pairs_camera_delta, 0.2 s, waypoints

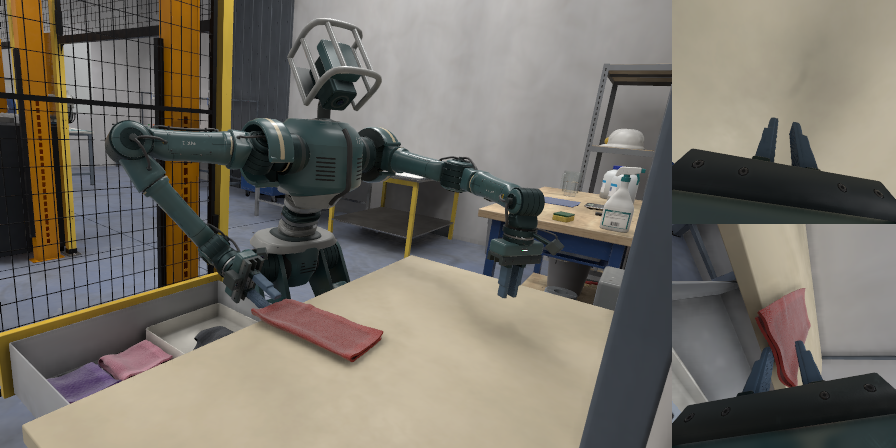R -140 169 919, 73 52 -45, 35 -84 -41, 31. L 391 154 964, -8 97 24, -93 1 -36, 18. Base. Camera 568, 8 -97 -24

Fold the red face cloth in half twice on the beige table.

R: position x=+1 y=+4 z=+1 rotation rx=-0.4 ry=+0.4 rz=+0.5 grip=-10 | L: position x=+0 y=+0 z=+0 | base forward=+0 left=+0 turn_left=+0.0
